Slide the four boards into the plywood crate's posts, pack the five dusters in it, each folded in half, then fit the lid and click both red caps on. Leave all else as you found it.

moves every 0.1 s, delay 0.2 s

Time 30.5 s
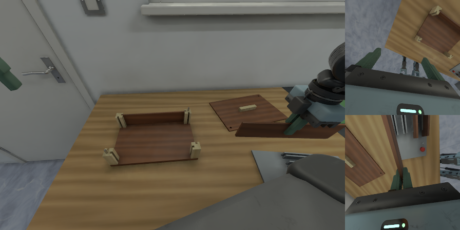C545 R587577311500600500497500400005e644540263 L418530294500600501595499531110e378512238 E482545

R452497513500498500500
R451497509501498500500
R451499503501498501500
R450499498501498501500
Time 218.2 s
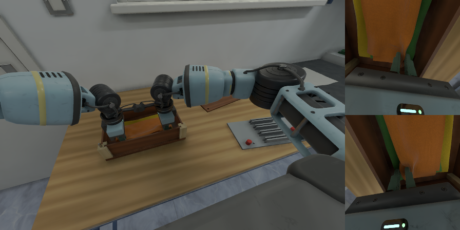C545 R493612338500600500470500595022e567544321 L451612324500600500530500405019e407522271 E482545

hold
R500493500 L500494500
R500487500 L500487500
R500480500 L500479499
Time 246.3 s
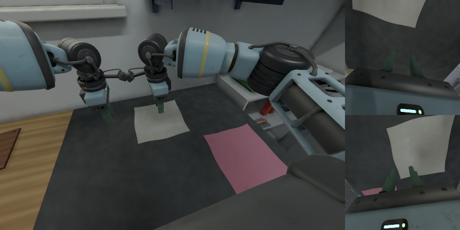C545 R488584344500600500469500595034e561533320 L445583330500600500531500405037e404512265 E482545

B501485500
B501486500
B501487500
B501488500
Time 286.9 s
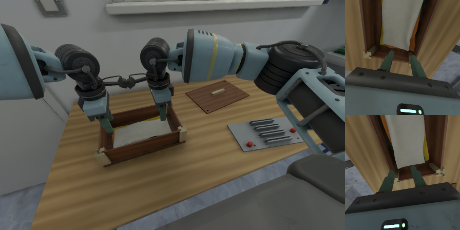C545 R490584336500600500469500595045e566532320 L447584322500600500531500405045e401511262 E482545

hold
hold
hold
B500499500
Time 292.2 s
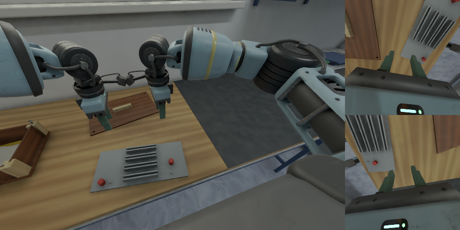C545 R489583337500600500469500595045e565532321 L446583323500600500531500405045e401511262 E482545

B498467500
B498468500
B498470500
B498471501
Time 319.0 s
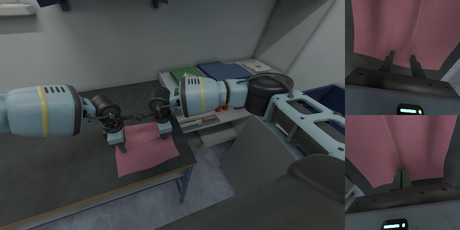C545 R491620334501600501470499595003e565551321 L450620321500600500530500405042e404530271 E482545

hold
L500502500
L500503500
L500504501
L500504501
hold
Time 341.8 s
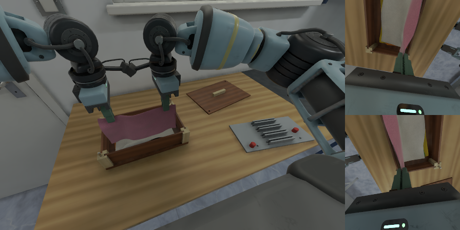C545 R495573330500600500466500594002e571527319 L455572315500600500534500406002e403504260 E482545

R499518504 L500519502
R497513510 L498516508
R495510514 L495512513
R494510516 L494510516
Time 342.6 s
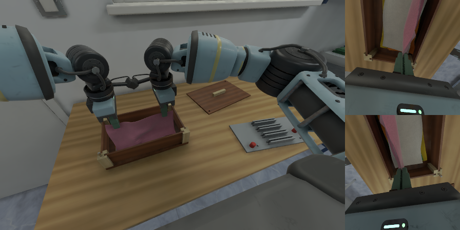C545 R492586337500600500466500594002e567534321 L453586322500600500534500406002e404512265 E482545

R495512515 L495513514
R495513514 L495513514
R495514513 L495514513
R496514512 L496515512
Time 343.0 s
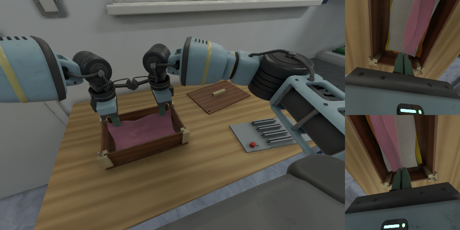C545 R490591343500600500466500594002e564537321 L451591328500600500534500406002e406517268 E482545

R496515511 L496515512
R496515511 L495515512
R496515511 L495516511
R496516510 L496517510
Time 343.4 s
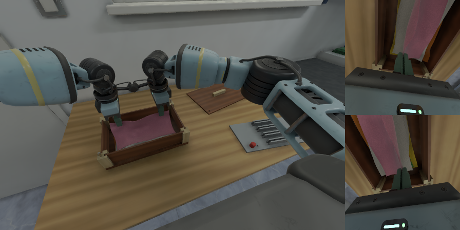C545 R488597349500600500466500594002e560541321 L449597334500600500534500406002e408522271 E482545

R497517509 L497517509
R497515508 L497515508
R497513506 L498513507
R498509505 L498510504
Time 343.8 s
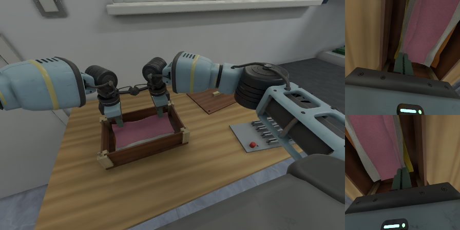C545 R486604353500600500466500594002e556544321 L447605338500600500534500406002e410528273 E482545

R499506503 L499507503
R499504501
hold
R500500500
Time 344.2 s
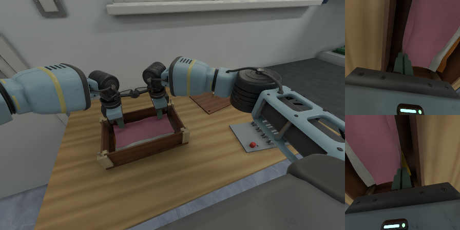C545 R485609355500600500466500594002e554547320 L446609341500600500534500406002e412532275 E482545

L499500500
R500499500500500501522 L499500500500500500522
L500500500
R500500500500500500500
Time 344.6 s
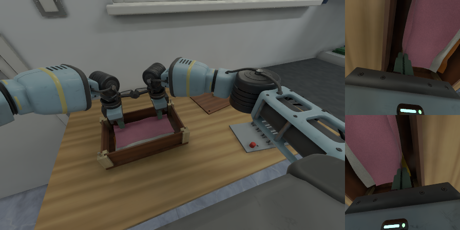C545 R485609355500600500466500594002e554547320 L446609341500600500534500406002e412532275 E482545

hold
hold
hold
R500494500 L500494500
R500486500 L500486500
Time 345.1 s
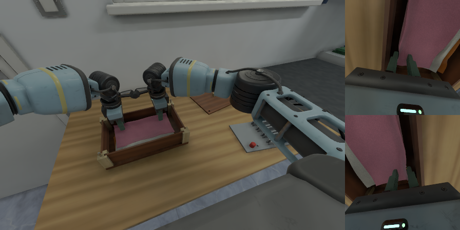C545 R485609355500600500466500594024e554547320 L446609341500600500534500406024e412532275 E482545

R500478500 L500478500
R501474500 L500475500
R500470499 L500472500
R501470497500500500506 L500471498500500500505
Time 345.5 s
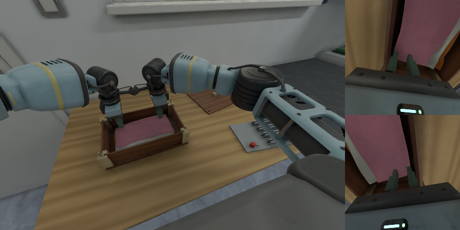C545 R485604355500600500466500594024e554544320 L446604341500600500534500406024e412529274 E482545

R502474490500501500500e502492501 L501473490e495479492
R505479481500501500507e511485501 L501478482499501500508
R506485475500501500500 L501483477
R507489473499502499505 L501488474500501500505
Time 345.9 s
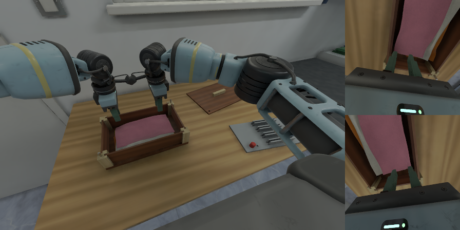C545 R486591353500600500467500594030e556540321 L446592339500600500534500406029e410522272 E482545

R506489475 L501487476
R506492478500501500503 L501491478499501500503
R504494483500501500500 L501494484499502500500
R503496489 L501496489
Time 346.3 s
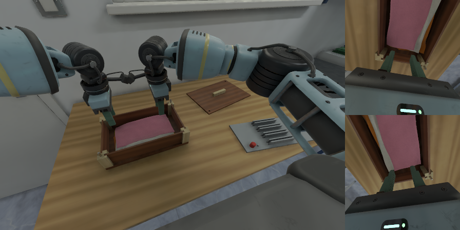C545 R488585342500600500468500595042e562534321 L446585328500600501532501405042e403515266 E482545

R501498495 L500498495
hold
hold
hold
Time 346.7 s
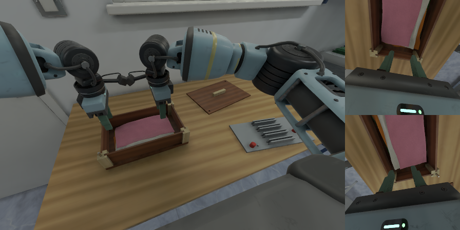C545 R490583337500600500469500595045e565533320 L447583323500600500531500405045e401512263 E482545

L500500500 B500500501
B503499510
B507497527
B511496545
B514495556
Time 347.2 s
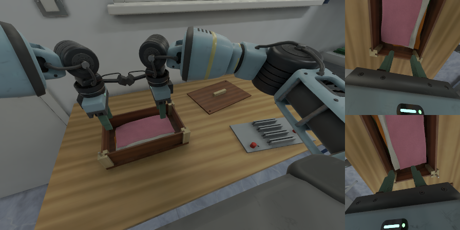C545 R489583337500600500469500595045e565533321 L447583323500600500531500405045e401513263 E482545

B516494560
B515494557
B512496546
B507497530
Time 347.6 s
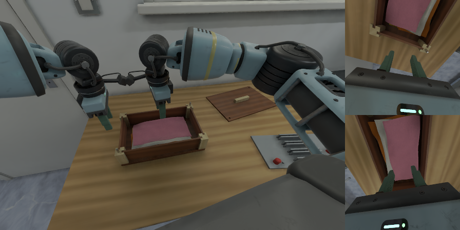C545 R490583337500600500469500595045e565533320 L447583323500600500531500405045e401513263 E482545

hold
hold
hold
hold
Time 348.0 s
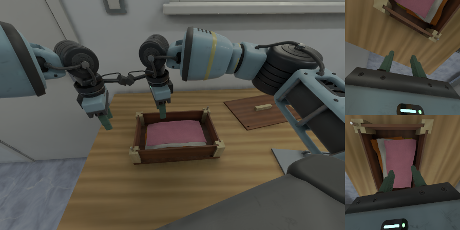C545 R490583337501600500469500595045e565533320 L447583323500600500531500405045e401513263 E482545

hold
R505500501500496500500 L500500500
R511499501500492500500 L501500498500501500503
R516499501500488500500 L501499497
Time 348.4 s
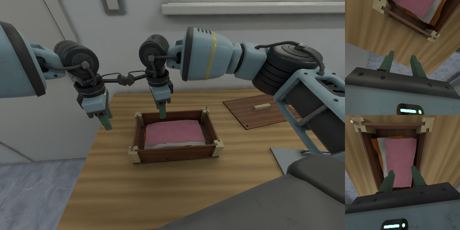C545 R490583337500600500469500595045e565533320 L447583323500600500531500405045e401513263 E482545

R519499501500485500500 L501499497500501500500
R521499501500484500500 L501500497500501500500
R523499502500483500500 L501500496500501500505
R523499502500482500500 L501499496500501500500
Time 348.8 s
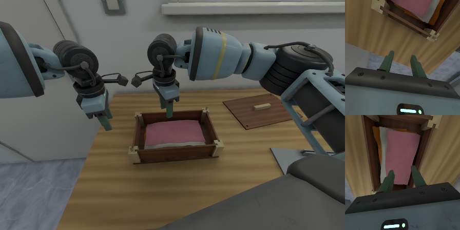C545 R496583337500600500453500588045e571533320 L447583322500600500530500404045e400512262 E482545

R523499502499482500503 L500499497500502500500
R523499502499482500500 L500500497
R523499502500482500500 L501500496500501500503
R523499502500483500500 L501499496500501500500
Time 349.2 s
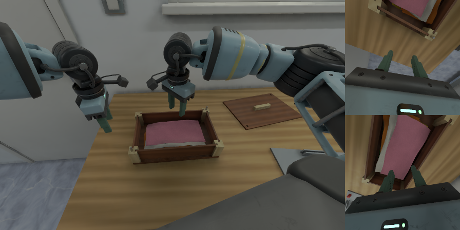C545 R506582338500600500431500573048e580534319 L447583320500600500527500404050e400512262 E482545

R523499502500483500500 L501499497500502500500
R523500502500482500500 L501500497
R523500502500482500500 L501500496500501500504
R523499502500482500500 L501499496500501500500
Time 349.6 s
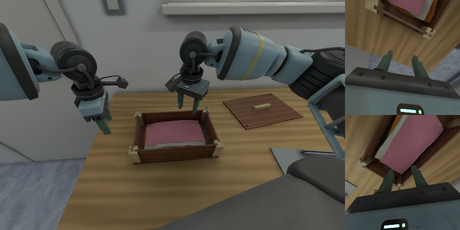C545 R516582339500600500415500552048e590535317 L448583319500600500525500403053e399511261 E482545

R523498502500482500500 L501499497500501500500
R523499502500483500500 L501500497500502500500
R523499502500483500500e518498491 L501500496
R522499502500482500500 L500499496500501500500
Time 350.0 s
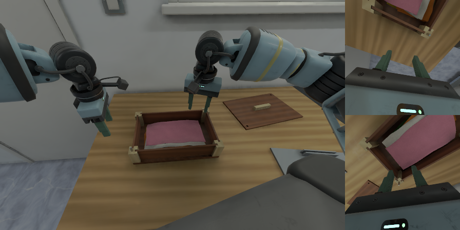C545 R526581340500600500404500526048e599536313 L448582317499600500524500403057e398511260 E482545

R523499502500482500500 L500499497500501500504
R523499502500482500500 L501500497
R523500504500482500503 L501500496500501500506
R524501506499482500500 L501499496500502499500
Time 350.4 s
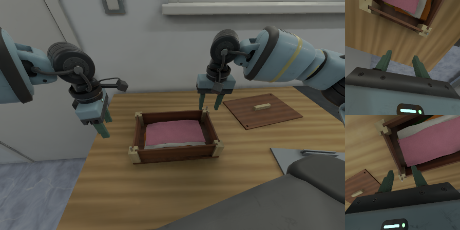C545 R537581341500600500400500500048e607536309 L448582316499600500522500402057e398511260 E482545

R525502509499482500504 L501499497
R525502511500482500500 L501500497500501500500
R525502512501483500505 L501500496500502501503
R525502512500483500500 L500500496
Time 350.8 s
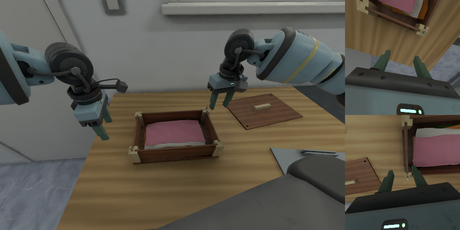C545 R547581343500600499404500472048e613538305 L449582314500600500520500402063e397511259 E482545

R525503512500482500500 L500500497500501500500
R526503513500482500500 L500500497
R526503513500482500500 L501499496500501500503
R526503512500482500500e509499492 L501499496500502500500
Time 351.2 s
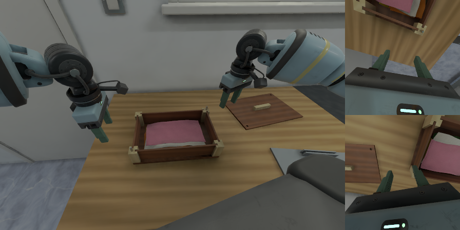C545 R558582349500600500415500448053e618539301 L449582313500600500518500402066e396510258 E482545

R525503512501482500503e508497492 L501499497
R525502512501482500500e507500493 L500500497499501500500
R525502513500482500500 L501500497500502500503
R526505512500482500500 L501502496
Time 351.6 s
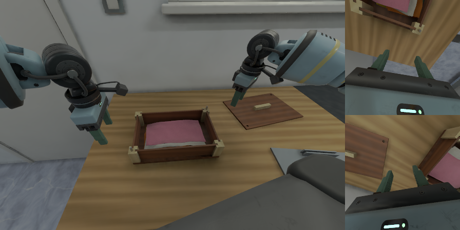C545 R570584354500600500432500427056e622539298 L449582311500600500516500401069e396510258 E482545

R526502513500482500500 L501498497500501500500
R525502512500482500500 L501499496500501500500
R525502512500482500503 L500499496500502500503
R525503512501482500500 L500499496
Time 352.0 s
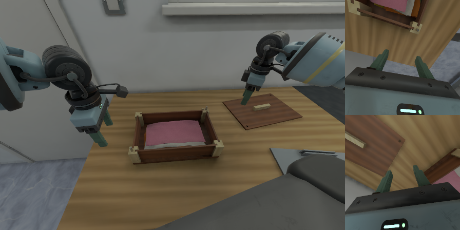C545 R581585360500600500454500411056e624541296 L450582310500600500514500401072e395510257 E482545

R526503513501482500500 L501500497500501500500
R527505514500482500500 L501500497500501500500
R528507515500482500500 L501499496500502500503
R528510515500482500500 L501499496
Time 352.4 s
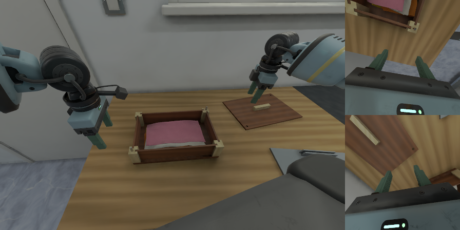C545 R592587365500600500480500402059e625541295 L450582308500600500512500401075e395509257 E482545

R529511516501482500500 L501500497500501500500
R527512516501484500500 L501500497
R524510514500486499500 L500500497500501500500
R519508510500489499500 L500500498
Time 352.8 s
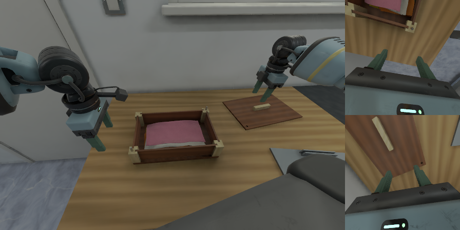C545 R605591372499600500507500400059e623542297 L450582307500600500510500400078e394509256 E482545

R512506507501493500500 L500500499500501500503
R506503503501497500500
R502500501500499500500
hold
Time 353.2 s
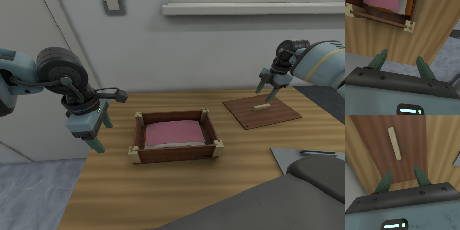C545 R613594376500600500523500403059e620543300 L450582306500600500508500400081e394509256 E482545

hold
hold
hold
R503504501
R506508503500500500495
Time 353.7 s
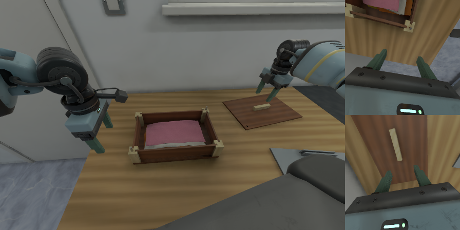C545 R614594377500600500524500403059e620543300 L450582306500600500508500400081e394509256 E482545

R510512505
R512514506500500500496
R514516506
R514516506500500500495
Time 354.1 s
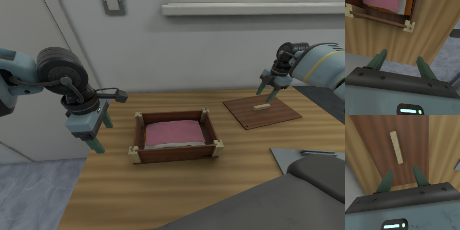C545 R616597378500600500524500403054e619544301 L450582306500600500508500400081e394509256 E482545

R514517506
R514518506501500499496
R511519505
R508520503500500500496
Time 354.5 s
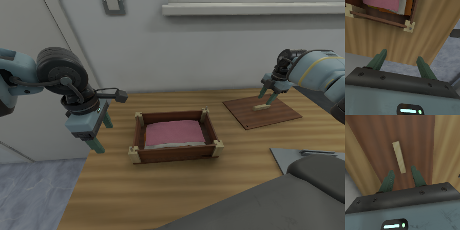C545 R623605380499600499524499403045e615547304 L450582306500600500508500400081e394509256 E482545

R504520503
R502518501
R500513500
R500509500
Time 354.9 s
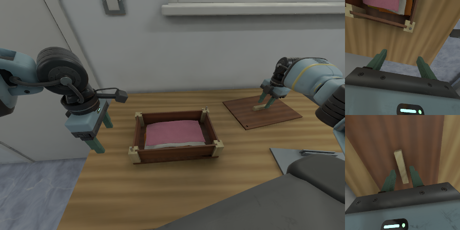C545 R626613382500600500524500403037e610551307 L450582306500600500508500400081e394509256 E482545

hold
hold
R500500500
hold
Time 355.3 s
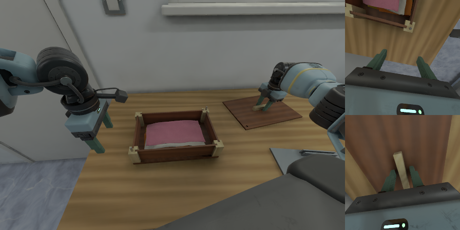C545 R626618382500600500524500403037e609553308 L450582306500600500508500400081e394509256 E482545

R500500500500500500489
R500502500
R499503499500500500468
hold
hold
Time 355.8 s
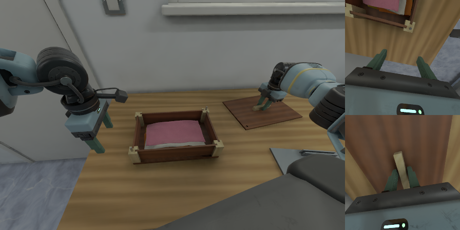C545 R626618382500600500524500403026e609553308 L450582306500600500508500400081e394509256 E482545

hold
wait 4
R500492500
R499483500
R497473498
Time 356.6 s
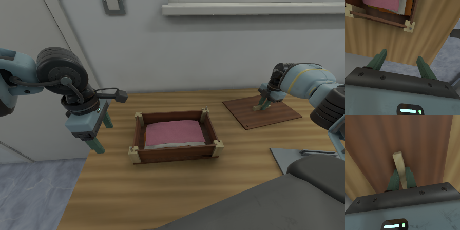C545 R626618382500600500524500403018e610553307 L450582306500600500508500400081e394509256 E482545

R494466495
R492462493
R490462492e515482489
R488463492e512483491
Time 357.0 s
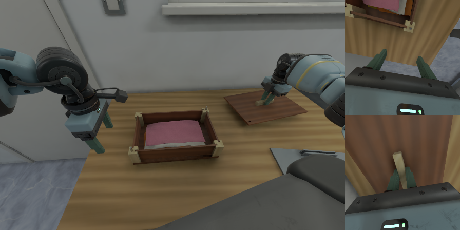C545 R624606381500600500524500403018e614549304 L450581306500600500508500400081e394509255 E482545

R486464491e509486493
R482467489500500500500
R477473487
R471484486500501500500
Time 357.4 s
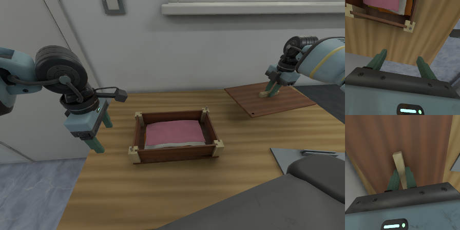C545 R619590377500600500524500403018e620542300 L450581305500600500508500400081e394509255 E482545

R466492485
R465497484499501500500
R464499485499502501500
R464499485500502501500
